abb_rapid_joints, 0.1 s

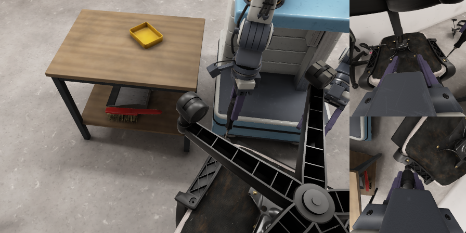R joints 10 30 125 -1 17 -111, 653 -253 666, 12 -3 -99, 97 20 11, 27. L joints -29 58 141 0 -84 0, 679 -38 650, 79 -45 -42, -49 -87 0, 50. Torso joints 494. Camera 1136 -346 1288, -58 -9 -81, -14 99 -1
T_ROB_R: MoveAbsJ [10.2,30.4,125.5,-1.1,16.8,-110.8], vmax, fine, tool0;
T_ROB_R: g_MoveTo 27.2;
T_ROB_L: MoveAbsJ [-29.2,57.9,141.1,-0.2,-84.5,-0.1], vmax, fine, tool0;
T_ROB_L: g_MoveTo 50.0;
Set_torso [494.0];

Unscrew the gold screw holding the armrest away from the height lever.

T_ROB_R: MoveAbsJ [10.3,30.5,125.5,-0.4,16.7,-78.7], vmax, fine, tool0;
T_ROB_R: g_MoveTo 0.1;
